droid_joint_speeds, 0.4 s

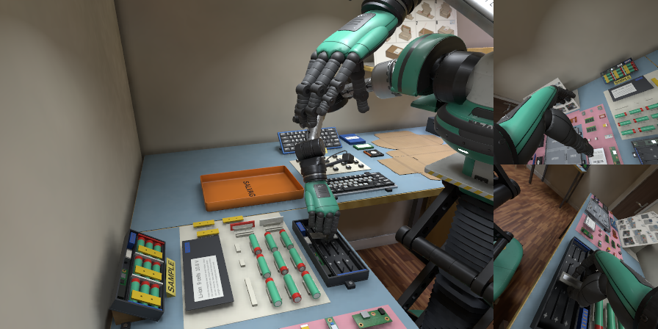R joints 36 70 -56 120 85 -45 -38, 373 -164 30, 2 3 -100, 28 96 3, 8, tips 15 30 124, 15 62 125, 7 44 70, -10 40 62, -21 39 56. L joints 97 13 -56 91 53 -110 60, 519 -9 408, 0 0 -100, -100 0 0, 96, tips 15 12 123, 21 -106 124, 4 -106 125, -13 -107 122, -28 -104 102. Torso joints 261. Base. Camera 833 347 531, -39 -82 -41, -90 44 -3

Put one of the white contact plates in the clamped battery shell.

[0.12, 0.15, 0.15, 0.17, 0.23, -0.20, 0.14, 1.00, 0.000, 0.000, 0.000, 0.000, 0.000, 0.000, 0.000, 0.000, -0.008, 0.000, 0.000, -0.006, -0.001, 0.001, -0.006, 0.00, 0.00, 0.00, 0.00, 0.00, 0.00, 0.00, 0.00, 0.000, 0.000, 0.000, 0.000, 0.000, 0.000, 0.000, 0.000, 0.000, 0.000, 0.000, 0.000, 0.000, 0.000, 0.000, 0.000, 0.000, 0.000, 0.000]
